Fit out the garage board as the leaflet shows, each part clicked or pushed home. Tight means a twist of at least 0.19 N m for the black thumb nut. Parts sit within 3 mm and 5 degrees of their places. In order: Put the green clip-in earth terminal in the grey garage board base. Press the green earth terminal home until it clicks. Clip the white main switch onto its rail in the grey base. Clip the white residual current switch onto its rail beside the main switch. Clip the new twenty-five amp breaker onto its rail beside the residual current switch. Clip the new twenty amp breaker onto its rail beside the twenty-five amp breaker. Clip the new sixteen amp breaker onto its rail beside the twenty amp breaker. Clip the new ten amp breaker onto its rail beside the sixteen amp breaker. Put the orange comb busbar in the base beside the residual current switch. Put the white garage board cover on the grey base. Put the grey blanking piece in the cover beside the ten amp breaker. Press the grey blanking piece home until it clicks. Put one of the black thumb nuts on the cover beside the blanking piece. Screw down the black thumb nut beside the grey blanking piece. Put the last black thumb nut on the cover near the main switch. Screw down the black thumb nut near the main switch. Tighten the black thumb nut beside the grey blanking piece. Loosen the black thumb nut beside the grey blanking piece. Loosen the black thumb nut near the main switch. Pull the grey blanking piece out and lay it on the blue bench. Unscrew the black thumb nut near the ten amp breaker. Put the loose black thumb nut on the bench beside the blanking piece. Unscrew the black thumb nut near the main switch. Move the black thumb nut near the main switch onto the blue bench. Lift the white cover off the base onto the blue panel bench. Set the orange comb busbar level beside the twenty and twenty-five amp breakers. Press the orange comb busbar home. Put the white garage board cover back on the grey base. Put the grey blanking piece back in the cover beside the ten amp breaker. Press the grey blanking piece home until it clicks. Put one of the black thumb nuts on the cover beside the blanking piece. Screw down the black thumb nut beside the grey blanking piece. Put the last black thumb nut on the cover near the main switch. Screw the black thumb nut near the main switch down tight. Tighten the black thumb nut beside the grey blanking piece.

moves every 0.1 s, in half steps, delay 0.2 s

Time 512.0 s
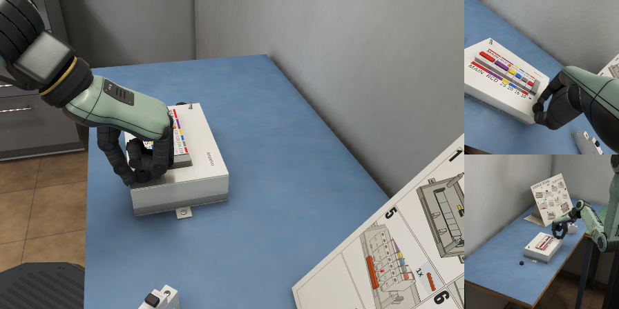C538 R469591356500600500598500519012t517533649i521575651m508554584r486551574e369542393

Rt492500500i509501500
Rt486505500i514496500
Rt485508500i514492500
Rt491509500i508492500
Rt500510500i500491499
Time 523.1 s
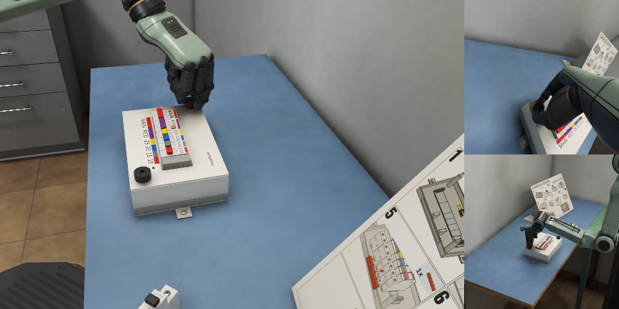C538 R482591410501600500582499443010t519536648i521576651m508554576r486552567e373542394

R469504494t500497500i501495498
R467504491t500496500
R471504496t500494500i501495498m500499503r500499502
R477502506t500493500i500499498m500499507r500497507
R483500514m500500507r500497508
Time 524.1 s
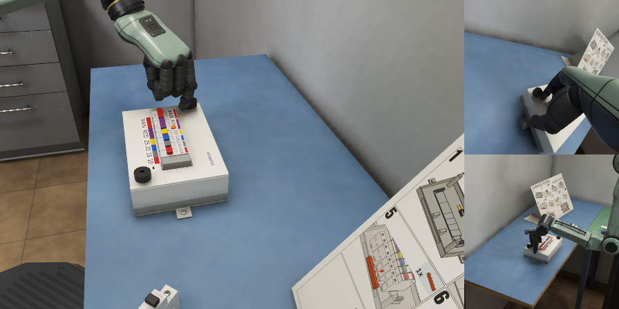C538 R472591412500600499582499442025t519527648i519589650m508553584r486548578e367542392

R532500541503494500500i501492499
R540500542i502490499m500500503
R549500543i502490499
R552500540i502490499m500500502
R555502537i502491499
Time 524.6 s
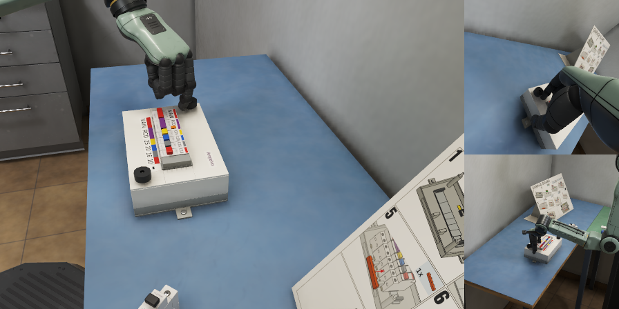C538 R472591412499600498578499438024t519527648i519588650m508552588r486549580e371542394

R548500530i503485498
R511504501i503478498
R489498478i500494499
R482494466i499502501
R480498464i498506501
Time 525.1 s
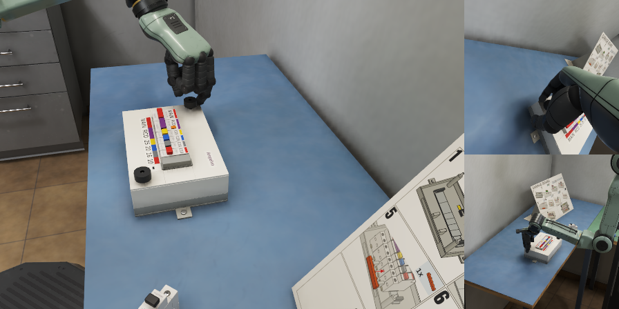C538 R481592417500600499582500443019t519527648i521578649m508552589r486549580e374542395

R475508467i497504500
R473506483i498496499
R473500496i499496499
R477498506
R485500510i499497500
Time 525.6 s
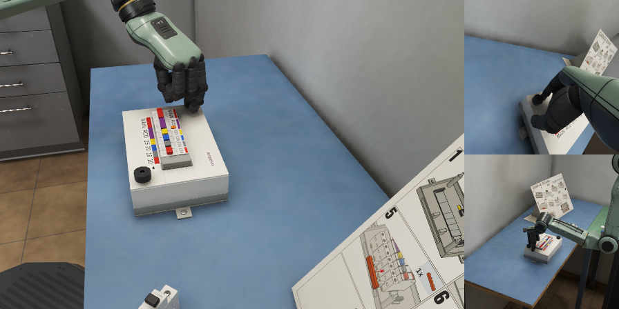C538 R476591409500600500583500444023t519527648i519587650m508553589r486549580e367542392

R492502515
R497502521
R503500529i500495499
R511500532
R522500536i500492499
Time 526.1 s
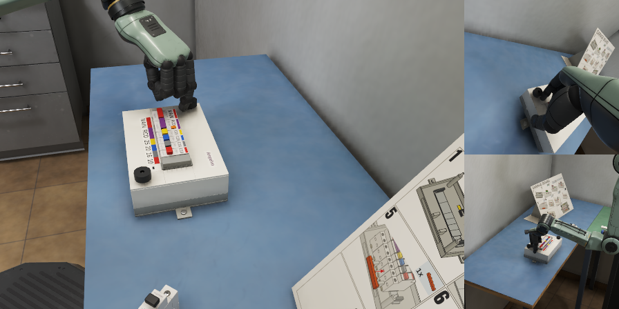C538 R472591412500600499582500442024t519527648i519589651m508553589r486549580e367542392

R532500541
R542500543i501489498
R549500543
R552500540i501489498
R555500537i501489498
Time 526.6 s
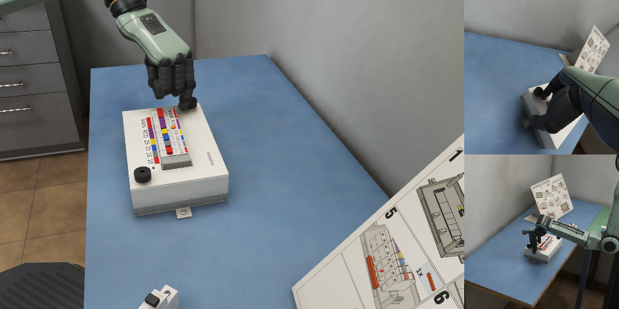C538 R472591412499600498578499438025t519527648i519589650m508553589r486549580e371542393

R547500528i502483498
R510506497i503478497
R489496475i501492499
R482494466i499501501
R482500466i498505501
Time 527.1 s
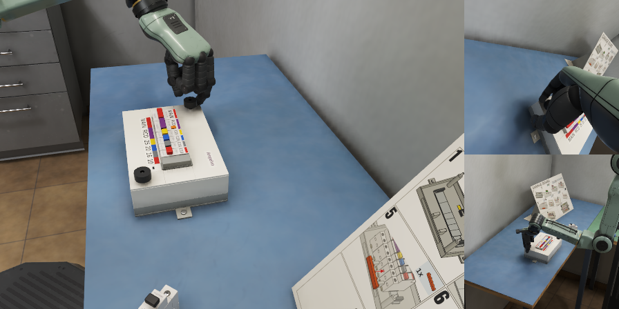C538 R481592416500600499582500443018t519527648i521577648m508553589r486549580e374542395

R475508467i497502500
R470504483i499494499
R471498496
R477498506
R486500512
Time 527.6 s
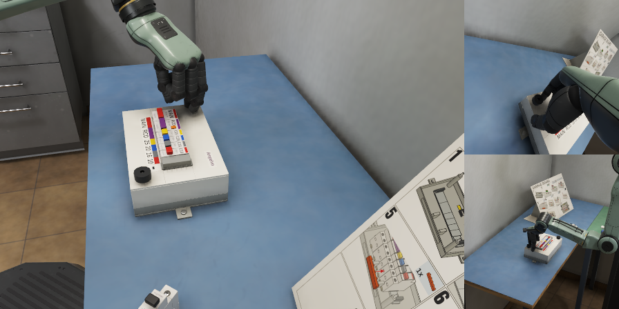C538 R475591409500600500583500444023t519527648i519586650m508552589r486549580e367542392

R494502515
R498502520
R503500529
R511500535
R522502536
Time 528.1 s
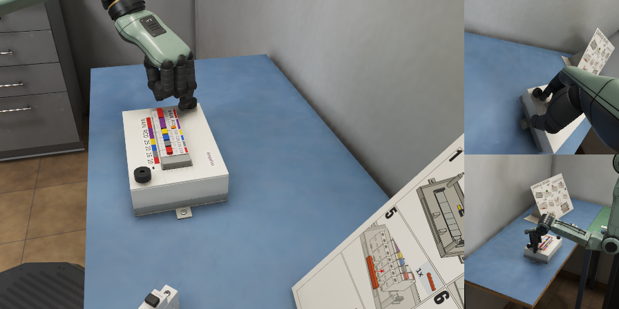C538 R472591412500600499582500442024t519527648i519587650m508553589r486549580e367542392

R533502540
R539504528
R530504508i498508501
R520500493i498509501
R513498487i498507501
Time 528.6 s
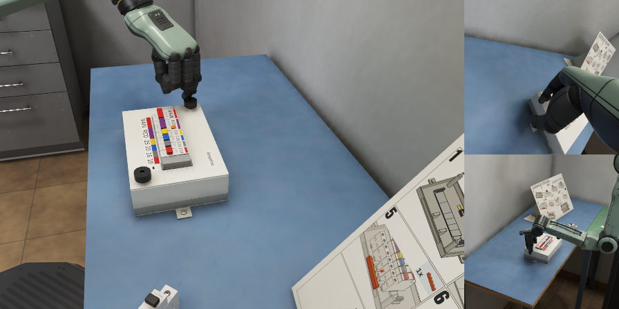C538 R477591419500600499582500443020t519527648i520579649m508553589r486549580e373542395

R509498482
R505500478i498506500
R498500473i498506500
R493500467i498505500
R501500470
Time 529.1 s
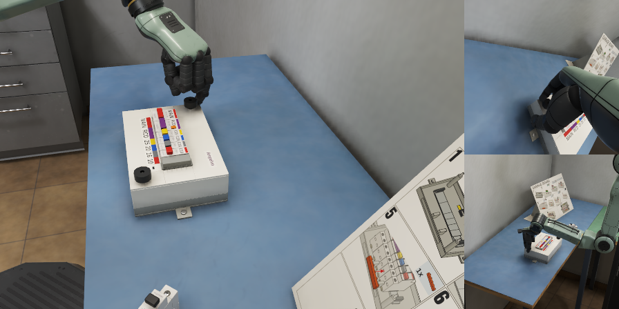C538 R480591416500600500583500444023t519527648i520587650m508553589r486549580e373542395

R515500477i499499500
R517500489i500497500
Ri500496500
hold
Ri500498500
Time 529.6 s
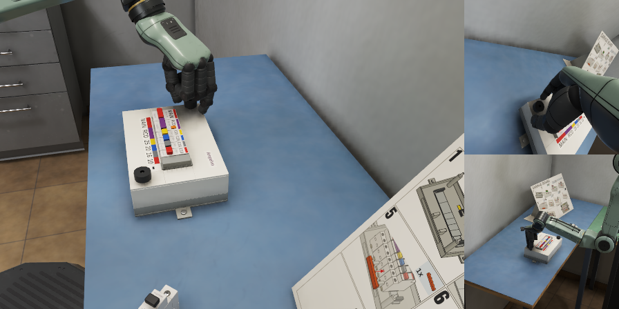C538 R482591410500600500583500444024t519527648i519588650m508553589r486549580e374542395

hold
hold
Rt500502501i500496500
Rt500503501i501494500
Rt500504500i501494500
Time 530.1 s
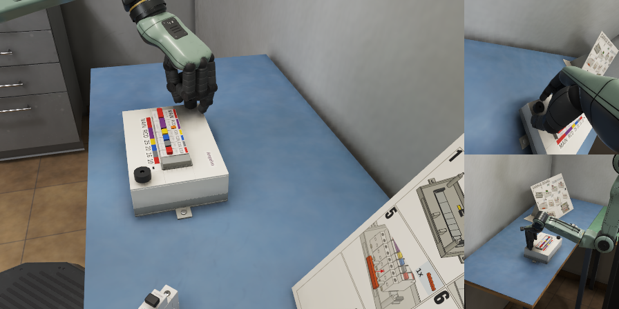C538 R482591410500600500582500443023t519527648i519586650m508552589r486549580e374542395

Rt500505500i501494500
Rt500505500i500494500
Rt500504500i500494500
Rt500505500i501494500
Rt500501499i500498499
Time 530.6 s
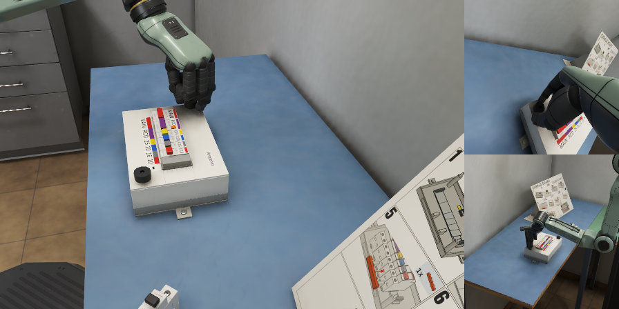C538 R482591410500600500582500443012t520533649i521577650m508553589r486549580e374542395

Rt501505498i501495498m500500499r500500499
Rt501509497i501492497m500499496r500500496
Rt501511497i502490497
Rt501510498m500500496r500500496
Rm500500496r500500497
Rm500500496r500500497
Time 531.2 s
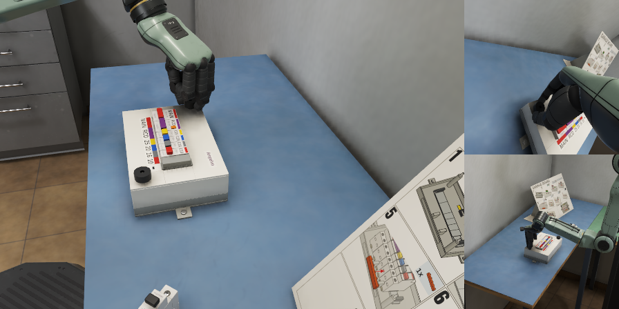C538 R482591410500600500582500443009t520535648i521574650m508552586r486549576e374542395

Rm500500496r500501497
hold
Rm500500496r500501497
hold
Rm500501497r500501497
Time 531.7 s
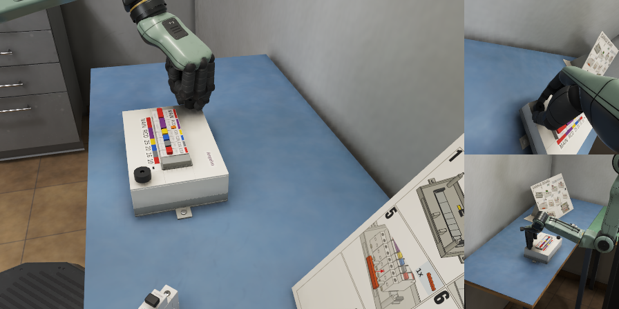C538 R482591410500600500582500443009t520535648i521574650m508552580r486550571e374542395

hold
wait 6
Rt501505499i501495499m500500501r500500501
Rt500496500i500504500m500500503r500499502
Rt498496500i502505500m500500504r500499503
Rt492498500i507502500r500499503
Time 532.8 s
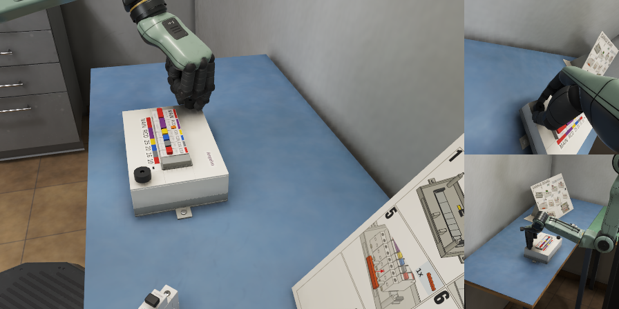C538 R482591410500600500582500443010t520535648i522575650m508553577r486551569e374542395

Rt486503500i513497500m500500503r500500503
Rt484508500i514492500
Rt490509500i510492500m500500502r500500502
Rt499509500i502491499
Rt506510499i495490497m500500501
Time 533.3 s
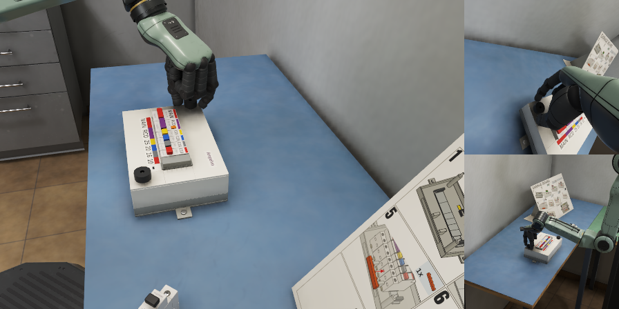C538 R482591410500600500582500443008t503536649i537573650m508553582r486550573e374542395

Rt510511499i493489497m500500501r500500501
Rt510506500i495493498m500500501
Rt510505500i495493498m500500501
Rt511506499i494494497r500500501
Rt512506498i494494497
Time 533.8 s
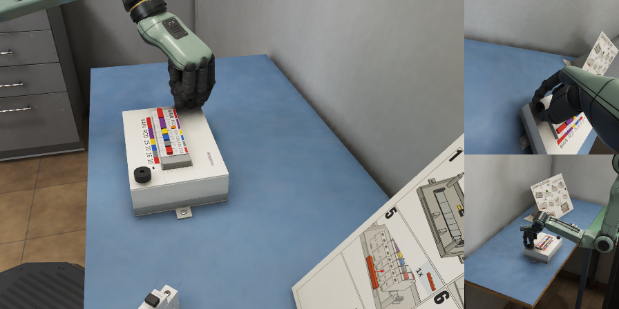C538 R482591410500600500583500444000t505542649i535567650m508553584r486550574e374542395

Rt512507497i493493496
Rt512508497i493493496m500500501
Rt512509497i493492496
Rt511511497
Rt510512497i498490497
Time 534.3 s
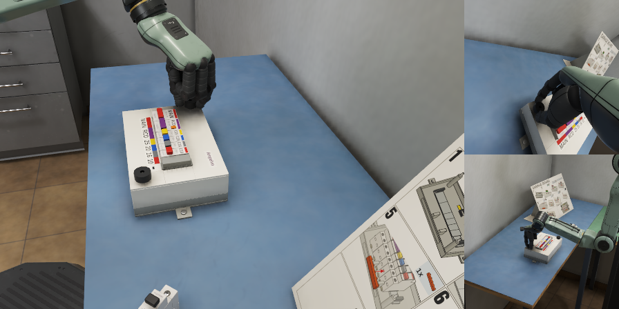C538 R482591410500600500583500444008t514536649i526573650m508553585r486550575e374542395

Rt504499499i498501500
Rt502496499i498504500
Rt501496500i499505500
Rt495498500i504503500
Rt488501500i512499500
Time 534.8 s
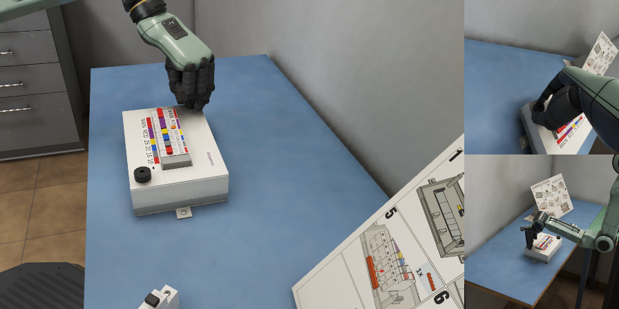C538 R482591410500600500583500444013t521532648i521577650m508553585r486550575e374542395

Rt483507500i516494500
Rt485509500i513491500
Rt494509500i505491500
Rt504510499i498490498
Rt509511499i494489497
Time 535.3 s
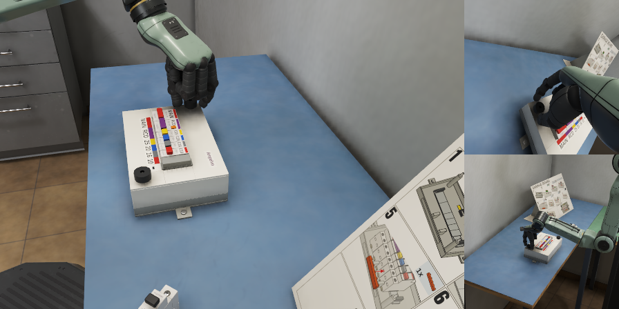C538 R482591410500600500583500443005t502538649i538572650m508553585r486550575e374542395

Rt510507500i494492498
Rt510506500
Rt510506499i495494497
Rt510506498i494494496
Rt511507498i493494496
